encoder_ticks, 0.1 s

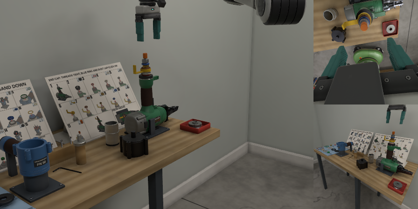R joints 33 96 -80 99 97 -99 53, 883 85 406, 0 0 -100, 23 -97 0, 85. Torso joints 489. Camera -342 912 555, 79 -55 -28, -58 -81 -3
2427,3137,1140,3169,3153,922,2652,85,489

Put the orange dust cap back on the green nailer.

2481,3168,1153,3264,3203,933,2700,94,488
